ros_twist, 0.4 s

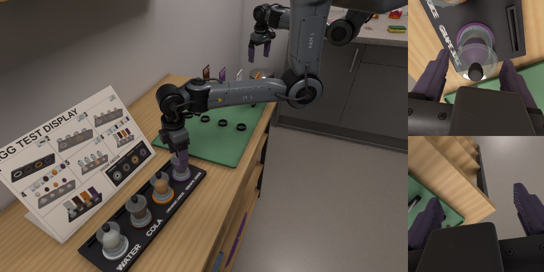R 523 -148 152, 0 0 -100, 0 -100 0, 94. L 190 532 111, 0 0 -100, 99 -10 0, 68. Base. Camera -367 797 680, 65 -43 -63, -58 -81 -4

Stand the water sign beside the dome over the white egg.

right_twist: {linear: {x: 0.000, y: 0.000, z: 0.000}, angular: {x: 0.00, y: 0.00, z: 0.00}}
right_gripper: {position: 0.094}
left_twist: {linear: {x: 0.033, y: -0.035, z: 0.124}, angular: {x: 0.00, y: 0.00, z: 0.00}}
left_gripper: {position: 0.032}
cmd_vel: {linear: {x: 0.000, y: 0.000}, angular: {z: 0.000}}
